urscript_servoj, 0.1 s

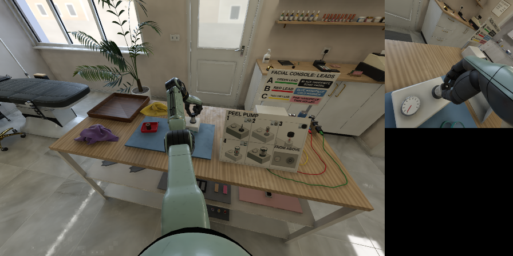R joints -10 68 42 -35 -94 64, 872 34 147, 1 0 -100, 49 -87 0, 20, tips 20 37 149, 31 78 150, 8 76 149, -14 52 68. Torso joints 553. Camera 114 4 691, 75 3 -66, 4 -100 0
servoj([-0.1812, 1.1815, 0.7246, -0.6072, -1.6435, 1.1158])
rq_move(210)
set_thumb([0.020, 0.037, 0.149])
set_index([0.031, 0.078, 0.150])
set_middle([0.008, 0.076, 0.149])
set_ring([-0.014, 0.052, 0.068])
set_torso([0.553])

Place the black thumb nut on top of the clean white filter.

servoj([-0.1788, 1.1772, 0.7314, -0.6003, -1.6418, 1.0916])
rq_move(208)
set_thumb([0.020, 0.037, 0.148])
set_index([0.030, 0.079, 0.150])
